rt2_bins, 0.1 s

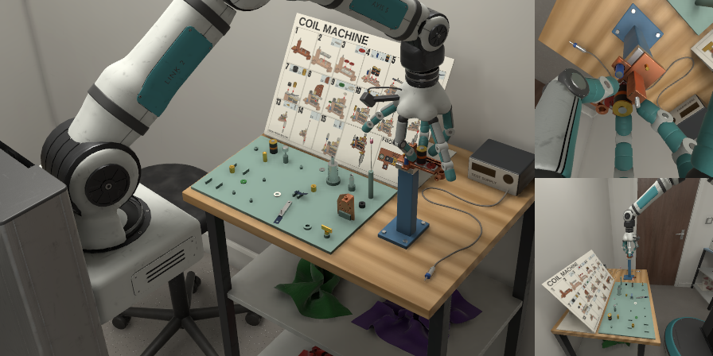R 673 -139 215, 0 -3 -100, 99 -14 1, 27, tips 0 -22 147, 112 -36 130, 12 18 147, -13 17 147, -112 -36 130. Base. Camera -444 -944 1162, 54 60 -59, 71 -70 -6

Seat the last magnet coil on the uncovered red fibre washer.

0 128 130 138 128 128 129 208 128 127 129 128 128 128 129 129 129 127 129 128 128 128 128 128 128 128
